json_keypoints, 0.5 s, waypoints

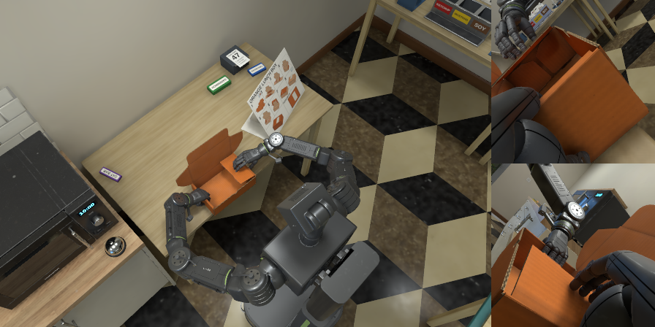R 525 -163 864, 18 53 -83, 26 79 56, 64, tips 13 1 104, 17 76 105, 3 78 105, -10 77 102, -23 78 91. L 549 58 802, 0 -16 -99, 9 98 -16, 5, tips 13 -32 103, 17 -49 104, 3 -49 104, -11 -49 102, -24 -53 92. Base. Camera -106 399 2437, 36 -33 -87, -70 -71 -2
{"right": {"points": [503.3, -226.1, 963.8, 513.9, -196.0, 840.8, 535.5, -130.0, 887.2], "thumb": [12.8, 1.2, 104.3], "index": [17.1, 76.2, 104.9], "middle": [3.2, 78.5, 104.9], "ring": [-10.4, 77.5, 102.4], "little": [-23.2, 77.9, 90.7]}, "left": {"points": [549.3, 77.5, 920.5, 550.0, 70.2, 800.1, 547.7, 46.0, 804.1], "thumb": [13.3, -31.9, 102.5], "index": [17.1, -49.2, 103.9], "middle": [3.1, -49.2, 104.3], "ring": [-10.9, -49.2, 101.7], "little": [-23.6, -53.2, 92.0]}, "base": [0.0, 0.0, 0.000]}

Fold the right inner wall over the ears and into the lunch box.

{"right": {"points": [527.9, -193.1, 957.8, 527.3, -196.5, 832.7, 537.3, -128.1, 851.2], "thumb": [12.4, 9.0, 104.9], "index": [17.2, 69.9, 105.3], "middle": [3.3, 76.6, 104.9], "ring": [-10.4, 71.5, 102.4], "little": [-23.2, 72.9, 91.7]}, "left": {"points": [549.8, 78.1, 909.1, 548.7, 68.5, 789.1, 547.0, 48.3, 792.5], "thumb": [14.5, -46.7, 97.4], "index": [17.0, -44.6, 102.4], "middle": [3.3, -46.5, 103.3], "ring": [-10.5, -47.8, 101.7], "little": [-22.6, -51.2, 91.9]}, "base": [0.0, 0.1, 0.000]}
